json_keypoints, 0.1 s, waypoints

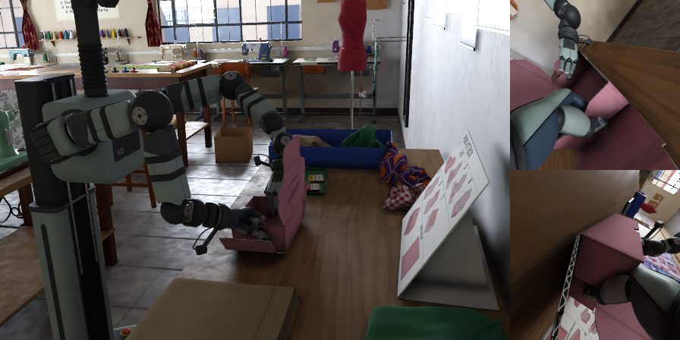R 556 -101 45, 91 -2 -42, 2 100 0, 0, tips 13 35 105, 14 44 105, 5 38 53, -9 37 47. L 524 102 25, -1 -1 -100, -4 100 -1, 0, tips 15 -34 104, 14 -43 105, 5 -38 53, -9 -36 46. Base. Camera 869 -1232 577, -27 92 -29, 96 28 -4
{"right": {"points": [446.6, -98.8, 95.3, 555.4, -111.0, 45.3, 555.8, -91.0, 45.4], "thumb": [13.5, 34.7, 104.7], "index": [14.1, 43.7, 105.3], "middle": [5.4, 37.8, 52.5], "ring": [-8.7, 36.5, 47.2]}, "left": {"points": [524.9, 102.9, 144.9, 523.4, 111.6, 24.8, 524.3, 91.6, 25.0], "thumb": [14.7, -33.8, 103.8], "index": [14.4, -42.6, 104.7], "middle": [4.7, -38.0, 53.2], "ring": [-8.7, -36.2, 46.3]}, "base": [0.0, 0.0, 0.000]}

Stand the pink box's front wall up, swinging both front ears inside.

{"right": {"points": [445.9, -101.0, 86.4, 556.6, -111.9, 40.2, 556.7, -91.5, 40.2], "thumb": [17.1, 66.3, 86.9], "index": [20.2, 14.3, 87.1], "middle": [5.4, 37.3, 53.2], "ring": [-8.7, 36.6, 47.2]}, "left": {"points": [525.3, 103.3, 137.3, 525.3, 112.4, 17.3, 526.1, 92.4, 17.4], "thumb": [14.0, -62.8, 87.8], "index": [20.2, -15.6, 87.2], "middle": [5.0, -37.8, 52.7], "ring": [-8.7, -35.2, 47.4]}, "base": [0.0, 0.2, 0.001]}
